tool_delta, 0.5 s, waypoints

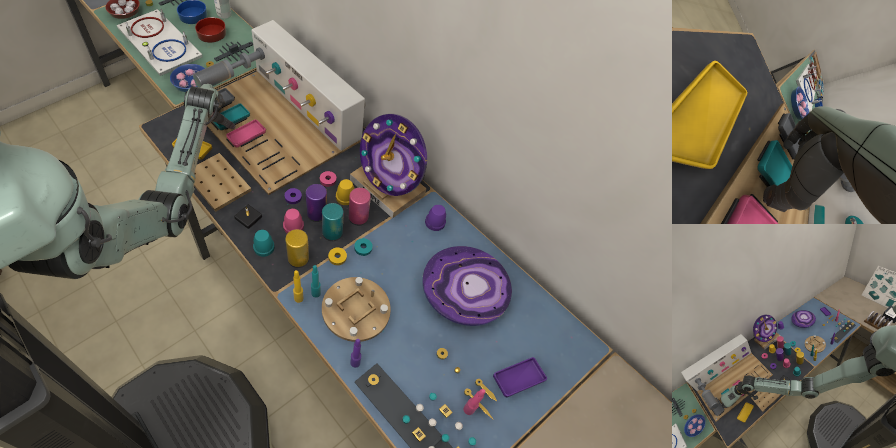R -337 1175 1212, 41 85 33, -63 0 78, 47, tips 20 11 149, 19 101 150, 8 53 86, -13 48 78. Base. Camera 1210, 1 82 57, 100 -1 0

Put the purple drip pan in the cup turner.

R429354471523517541498t500502500i500498500m500499503r500500502 B500500500
